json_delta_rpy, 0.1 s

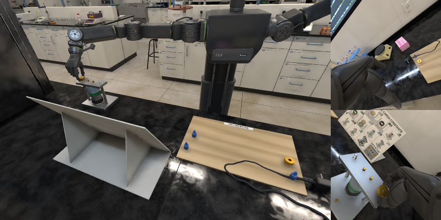R 256 -767 1060, 1 1 -100, 100 -2 1, 22, tips 10 14 105, 15 59 106, 6 38 58, -9 34 52, -18 34 47. L 443 290 1239, 0 0 -100, -100 0 0, 81, tips 13 10 103, 18 -89 104, 3 -90 105, -11 -90 102, -24 -88 86. Base. Camera 993 -233 1424, -79 -11 -60, -11 99 -5

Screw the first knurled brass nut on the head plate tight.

{"right": {"grip": 0.17, "thumb": {"thumb_x": -3.0, "thumb_y": 2.3, "thumb_z": 0.3}, "index": {"index_x": 3.3, "index_y": -2.5, "index_z": 0.4}}}
